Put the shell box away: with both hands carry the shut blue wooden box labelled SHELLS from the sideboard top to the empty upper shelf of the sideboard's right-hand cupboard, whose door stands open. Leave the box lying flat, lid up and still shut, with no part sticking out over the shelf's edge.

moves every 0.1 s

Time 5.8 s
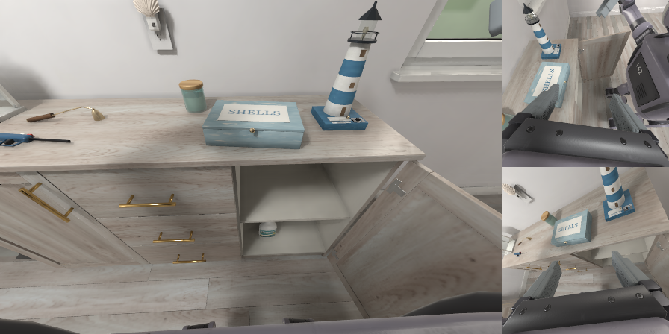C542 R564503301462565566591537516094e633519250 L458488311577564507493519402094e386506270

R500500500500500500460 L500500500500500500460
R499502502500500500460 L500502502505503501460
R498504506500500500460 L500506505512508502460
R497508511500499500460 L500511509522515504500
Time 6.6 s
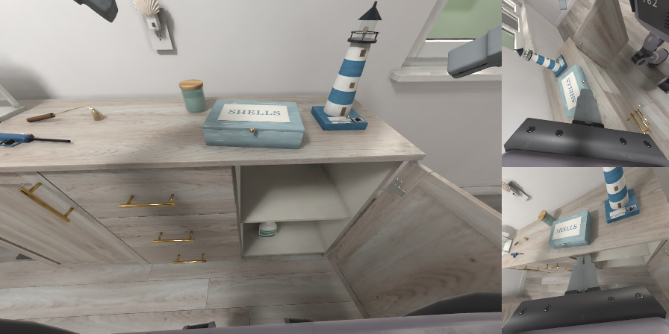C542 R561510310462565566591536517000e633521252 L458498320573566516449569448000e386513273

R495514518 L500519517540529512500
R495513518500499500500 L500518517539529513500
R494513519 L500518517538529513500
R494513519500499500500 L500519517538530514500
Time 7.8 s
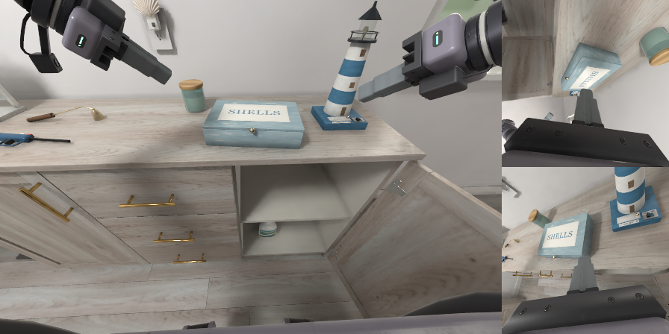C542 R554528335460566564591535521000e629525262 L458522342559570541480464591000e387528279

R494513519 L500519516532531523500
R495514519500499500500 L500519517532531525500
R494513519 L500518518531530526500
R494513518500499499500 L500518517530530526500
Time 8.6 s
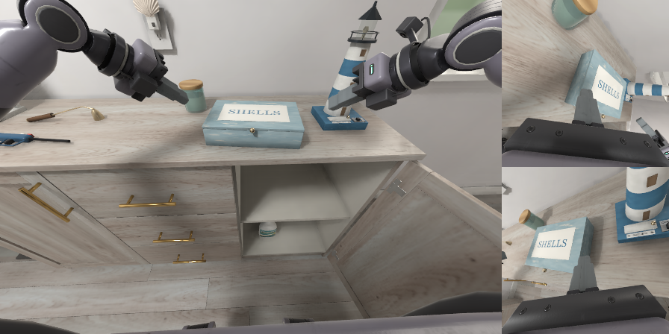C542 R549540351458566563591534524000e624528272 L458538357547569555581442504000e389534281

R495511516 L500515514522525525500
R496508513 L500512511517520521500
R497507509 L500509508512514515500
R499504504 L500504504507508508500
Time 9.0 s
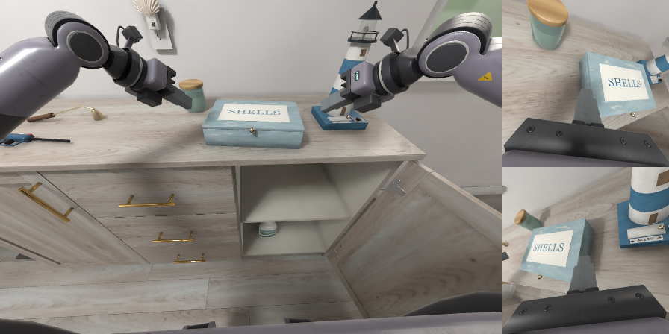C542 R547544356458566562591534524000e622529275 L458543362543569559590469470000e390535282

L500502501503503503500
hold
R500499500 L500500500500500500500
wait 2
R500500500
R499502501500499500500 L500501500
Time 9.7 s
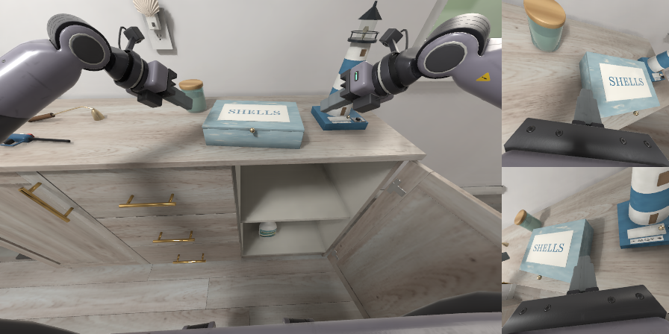C542 R547543356458566562591534524000e622529276 L458543362543568559590471468000e390536282

R498508505 L502508503
R496517509500499499500 L505517508
R493526514e495506507 L508526513
R491531516e493508509 L510531515
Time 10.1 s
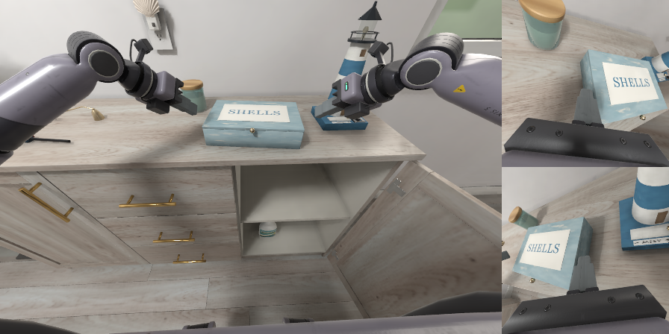C542 R545551360458566562591534526000e620532278 L460551365543569559590471468000e392539283

R491530516e492509509 L510530514
R491525514 L511526512
R486517512 L515517509
R482510509 L519509507
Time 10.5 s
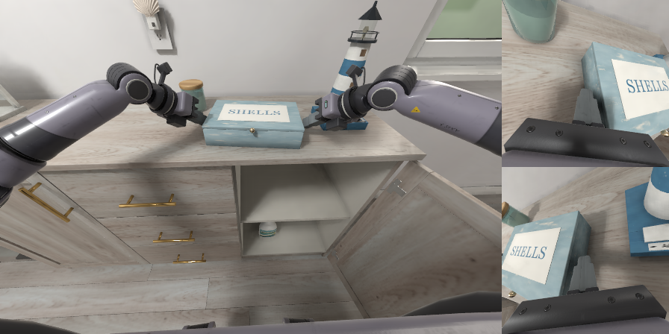C542 R540561366458566562591533526000e616535282 L466561370543568559590471468000e397543286

R483505505 L517505503
R484501501 L517502499
R484494499 L517496497
R485487497 L516489496
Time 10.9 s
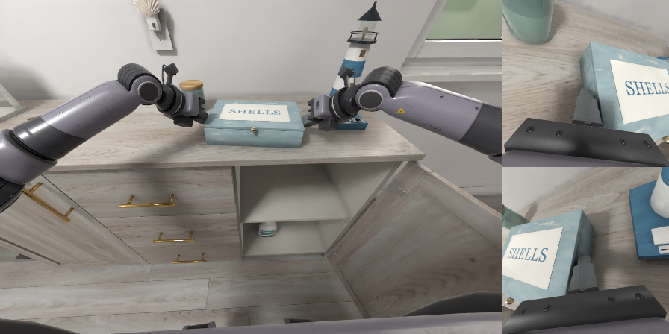C542 R539562367461568563592532523000e613535285 L467561372540569560592473471000e399543287

R485482496501497503500 L516484494
R485482495 L516482493
hold
R485494497 L516493496
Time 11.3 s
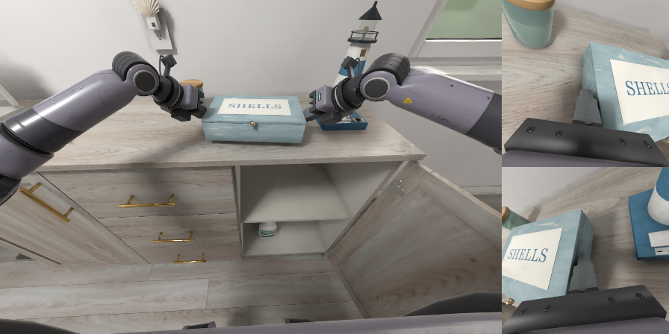C542 R538557367462568563592532522000e613533285 L467557371539570560592473472000e399541288

L517495496
hold
hold
Re496508504
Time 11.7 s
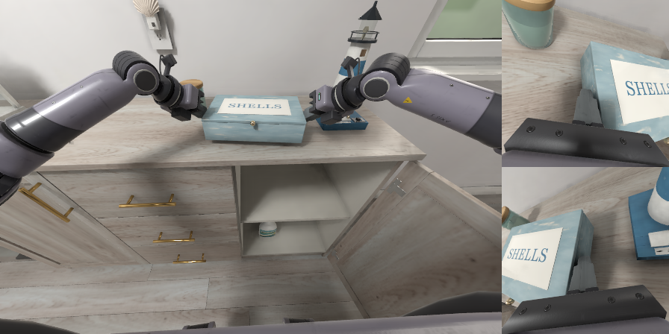C542 R538557367462568563592532522000e613533285 L467557371538570560592474472000e399540288

Re494519505 Le505502503
Re490527507
R485495498e488528507
Re487530506
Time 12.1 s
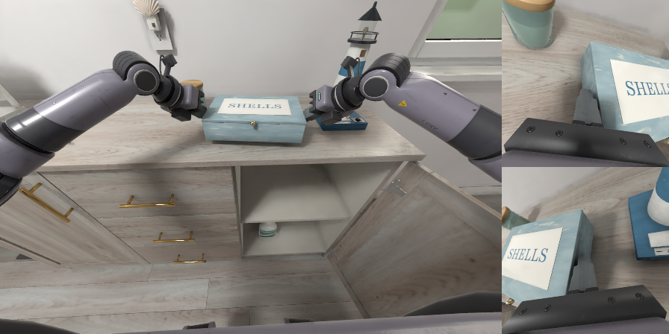C542 R538557367462568563592532522000e611542286 L467557371538570560592474472000e399541288

Re485530506
Re482531506
R486496498e480530506
R486496498502496503500e478530505
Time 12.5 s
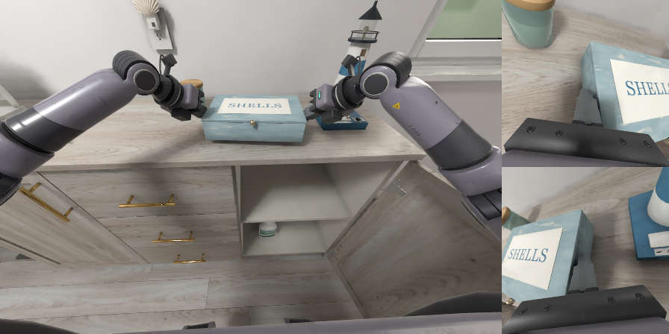C542 R538557367462568563592532522000e605553288 L467557371538570560592474472000e399540288

Re475529505
Re472528504
Re469527504
Re467526503
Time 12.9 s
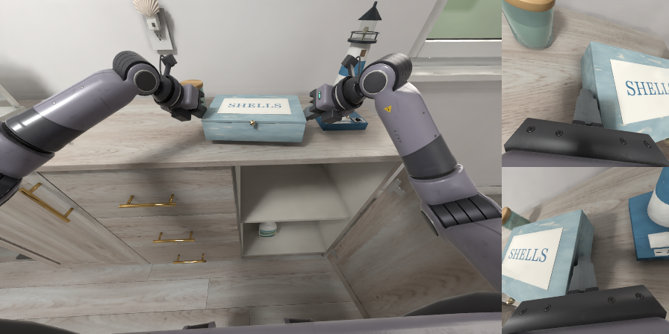C542 R538557367462568563592532522000e595565289 L467557371538570560592474472000e399540288

R487498498e465524503
Re474516502
hold
hold
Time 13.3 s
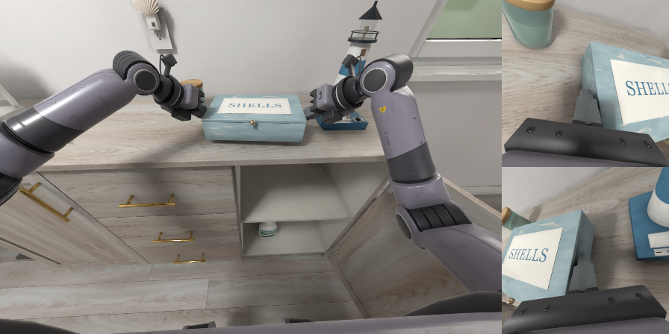C542 R538557366461568563592532522000e587571290 L467557371538570560592474472000e399540288

hold
R490498491501495503500 L518496487501506495500
R494498482501494504500 L521496477501507493500
R498498473501493505500 L525495466500507491500
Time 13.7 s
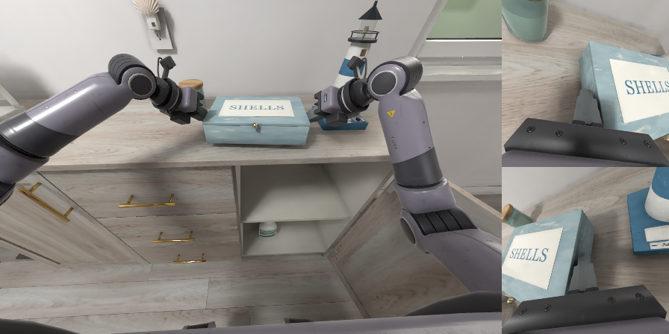C542 R540557362459567562591533524000e588572288 L469557366542568559590470469000e397542286

R501498466501491505500 L528496458500507490500
R504498459501490506500e514517480 L530497451500508489500
R504498457501491506500 L531496448500509488500e486510487
R504500456501491506500 L531497447500510487500e486509486
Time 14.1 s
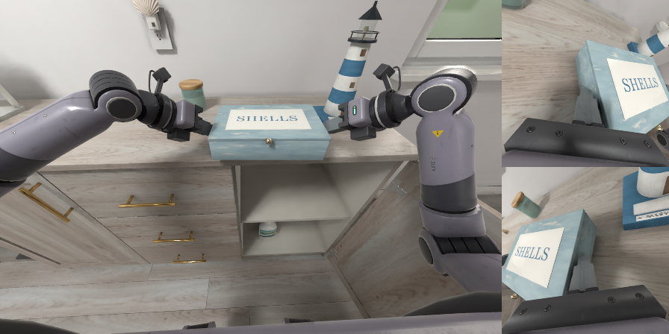C542 R547556346451565558587538532000e596578280 L476557347554563556584460464000e390546280

R504500454501490506500 L531497445501511486500
R503501453501489506500 L531498444500511486500
R502502452500489506500e522510466 L529498445500512486500
R501502452500490507500e521509464 L528499446500512485500
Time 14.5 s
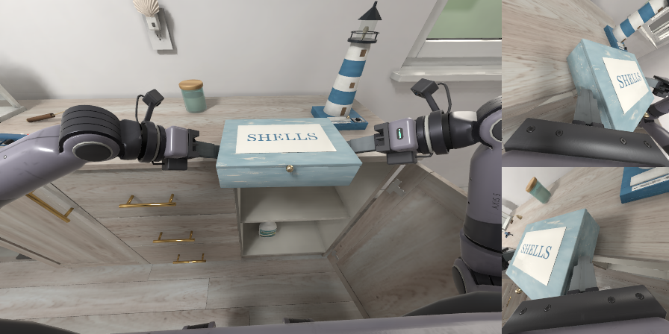C542 R553557327441561553581543540000e605583266 L483558325569553549572447455000e383550272

R499501454500491506500e510514468 L527498448501512485500
R496501458500492505500e502514473 L524498453501509489500
R493501465e500511478 L520497462500506493500
R491502473e501507483 L518497471
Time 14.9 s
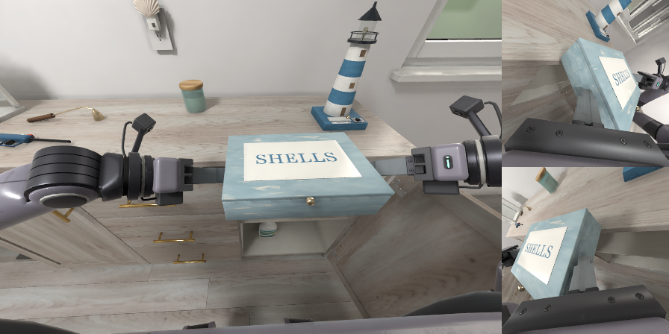C542 R557558311437559550578546543000e610587253 L488558309578545544563441449000e379554265

R489501480e503504487 L516497480
Re501503493 L514498489
R487500494 L513497494
hold
hold
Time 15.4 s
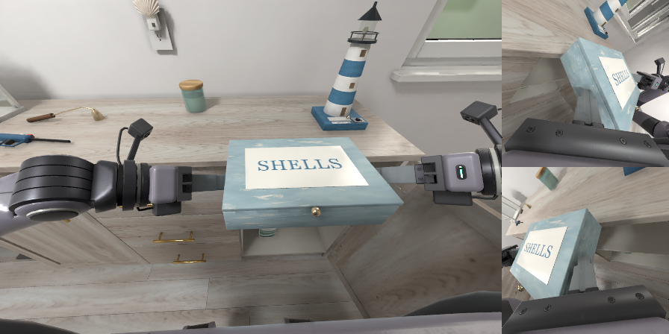C542 R558558308437559550578546543000e611587249 L488558305578545544562440450000e378554264

hold
R486501497 L513499497
R486506497e496510502 L513504497501503497500e507512508
R486512497e496516503 L513510497e507519508
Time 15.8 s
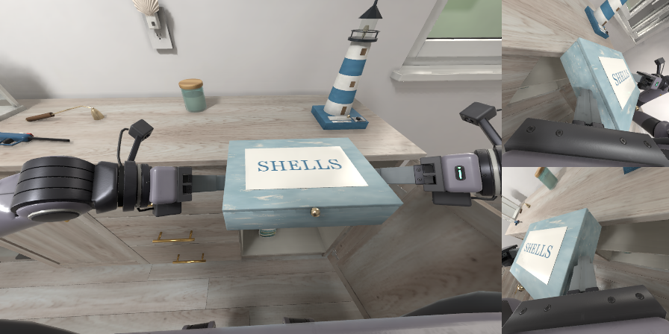C542 R558558308437559550578546543000e611586249 L488559306578545544562440449000e378554264

R486517497e496521502 L513515497e507524508
R487522497e495525498 L513519497e507526507
R487524497e494527497 L513521497e507527506
R486521497e495525500 L513519497e507526507
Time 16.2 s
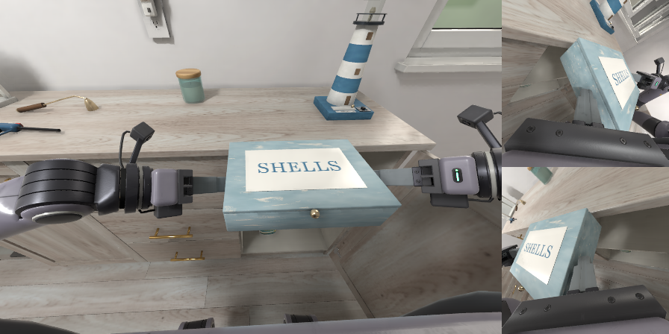C542 R558559308437559550578546543000e611587248 L488560305578545544562440449000e378554264

R486519497e496523502 L513517497e507525508
R486519497e496523502 L513517497e507525508
R486520497e496523501 L513517497e507525508
R486519497e496523502 L513516497e507525508
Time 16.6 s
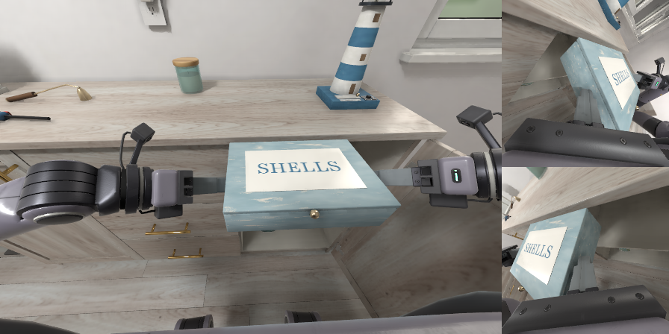C542 R558560308437559550578546543000e611587248 L488560305578545544562440449000e378554264

R486519496e496523502 L513516497e507525508
R486520496e496524501 L513517497e507526508
R486520497501495503500e496524501 L513517497e507526508
R486519497e496523503 L513516497e507525508
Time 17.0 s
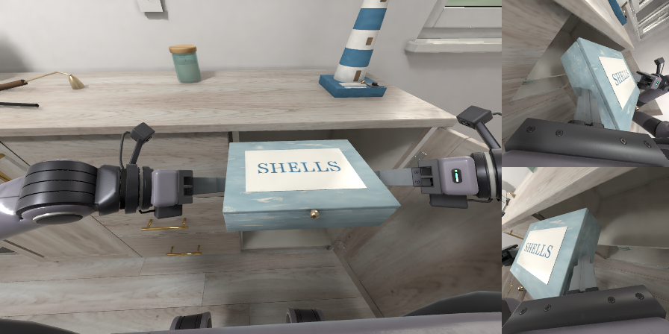C542 R558560308437559550577546544000e611587248 L488560306578545544562441449000e378554264

R486519497e496523503 L513517497e507526508
R487519497e496523503 L513517497e508526508
R487520497e496523502 L513517497e508526508
R486520497e496523502 L513517497e507526508
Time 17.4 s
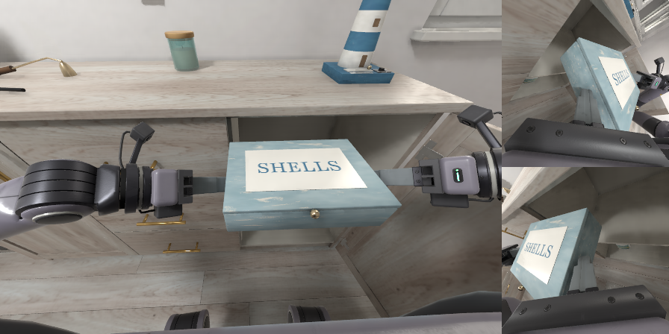C542 R558559308437559550577546544000e611587248 L488560305578545544562441449000e378554264

R486516497e497521505 L513514497e508524509
R486510497e498516508 L513508497e508519510
Re498509506 Le508512510
hold
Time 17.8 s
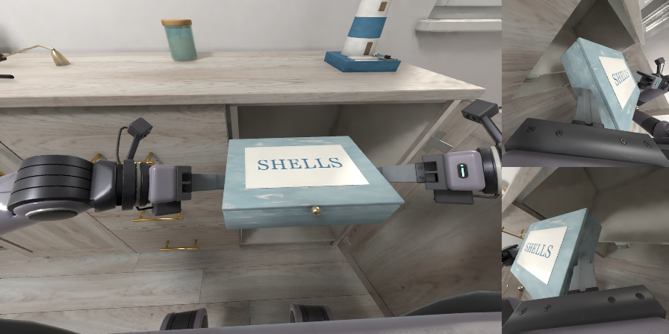C542 R558557308437559550577546544000e612587250 L488558306578545544562441449000e378554265

hold
hold
hold
R495500499501497502500 L522498499
R504500503501498501500 L532498503
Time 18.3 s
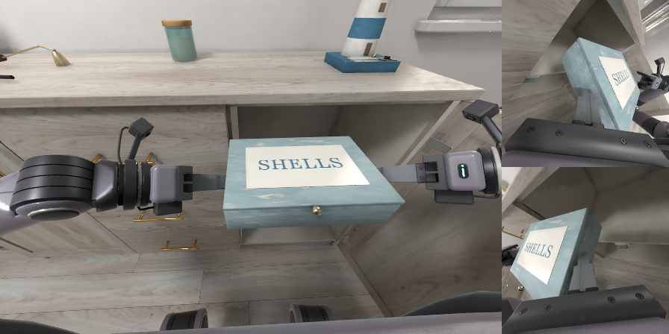C542 R559557308437559551578545543000e612587249 L490558306578545544562441449000e380555266

R513502510501499500500 L541499510500502499500
R518504517501500498500e514489492 L546501516500500501500
R519509526501501497500e515487494 L548506524500496505500
R516513530501501497500e506493500 L544511528500493507500
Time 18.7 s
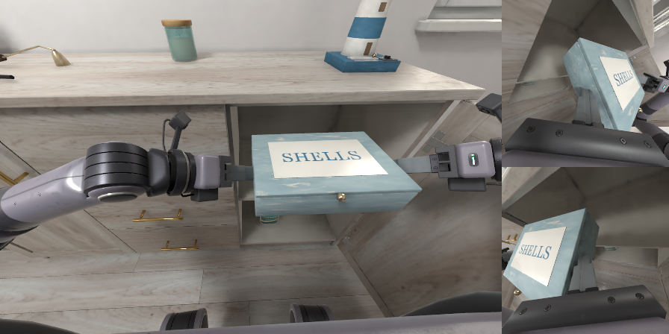C542 R572559316444563554583540539000e618582246 L502560314572550548569445453000e395558281

R511519530501502496500 L539517528500493508500
R506524527501502496500 L534522525501493509500
R501528523501502496500 L529524521501493508500
R498530521501502496500 L527525518501494507500
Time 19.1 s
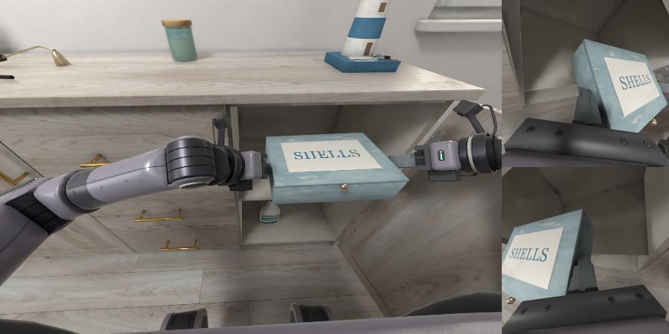C542 R581570329457568559590531531000e618581246 L511571327554562557584458466000e412558290

R496531520501502497500 L525526517501495506500
R495532520501501498500 L524527517501496505500
R493533521501500499500 L522529518501496505500
R491533521501499500500e486512505 L521529518501497504500
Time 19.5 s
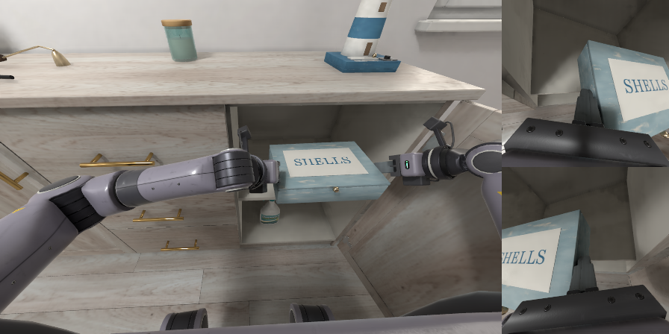C542 R586584338468571563595522524000e616584245 L514585336536569563593471478000e424560293

R489534521500499500500 L520530518500497503500
R487534521500498501500 L518530517500498503500
R486532521501498502500 L518528517501499502500
R486532522 L518528518501500501500
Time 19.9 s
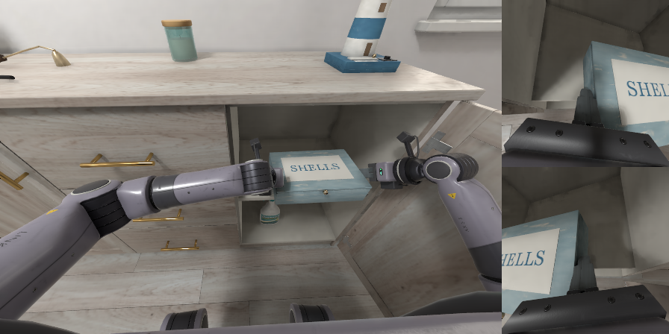C542 R587599348474573564596517520000e611588248 L515600346522573565598482488000e434563293

R485529525501497503500 L517526521501502499500
R484526527501497503500 L517523523
R483524524501497503500 L516520520
R484522518 L516519514
